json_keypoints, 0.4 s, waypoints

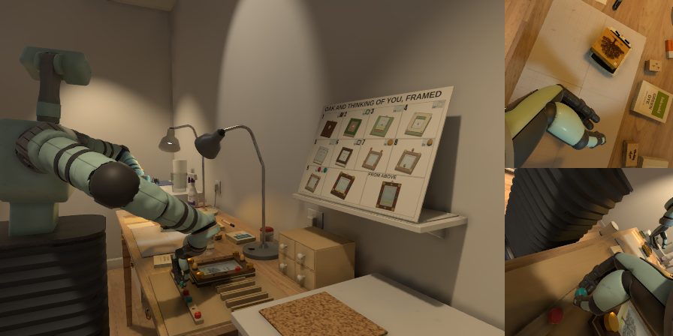R 374 -276 38, -1 0 -100, -34 94 0, 10, tips 13 23 104, 18 47 106, 4 46 106. L 447 241 112, 90 -15 -42, 33 -41 85, 13, tips 10 -16 105, 17 -43 105, 3 -42 105. Base. Camera 198 -1168 445, 41 91 -9, 91 -41 -1
{"right": {"points": [374.4, -276.3, 158.3, 378.8, -290.5, 38.3, 368.4, -261.8, 38.4], "thumb": [12.8, 23.3, 104.2], "index": [17.5, 47.0, 105.7], "middle": [3.6, 45.8, 106.1]}, "left": {"points": [339.1, 259.1, 162.4, 452.2, 234.2, 126.5, 441.2, 247.9, 98.0], "thumb": [10.0, -16.3, 105.0], "index": [17.3, -43.1, 105.5], "middle": [2.7, -41.6, 104.8]}, "base": [0.0, 0.0, 0.000]}

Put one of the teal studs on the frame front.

{"right": {"points": [406.0, -273.6, 195.2, 408.0, -283.1, 75.2, 402.9, -263.8, 75.3], "thumb": [13.5, 33.6, 102.3], "index": [17.6, 41.4, 103.7], "middle": [3.6, 44.3, 103.7]}, "left": {"points": [338.9, 259.2, 162.5, 451.9, 234.3, 126.6, 441.0, 247.9, 98.3], "thumb": [10.0, -16.1, 105.0], "index": [17.2, -42.4, 105.2], "middle": [3.1, -41.0, 104.6]}}
